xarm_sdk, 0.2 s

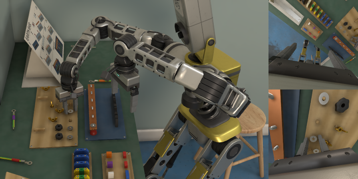R 436 -330 20, 0 0 -100, 100 0 0, 34. L 401 46 312, 0 0 -100, 0 -100 0, 110. Base. Camera 999 986 1152, -46 -67 -58, -84 54 4
right.set_servo_cartesian([435.8, -330.0, 19.6, 179.8, 0.1, 90.0])
right.set_gripper_position(261)
left.set_servo_cartesian([400.7, 46.1, 311.6, 180.0, 0.0, 0.0])
left.set_gripper_position(850)
base.move(0.0, 0.0, 0.0)

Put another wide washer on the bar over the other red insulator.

right.set_servo_cartesian([435.9, -330.2, 17.5, 179.7, 0.1, 90.0])
left.set_servo_cartesian([400.6, 46.2, 311.4, 180.0, 0.0, 0.0])
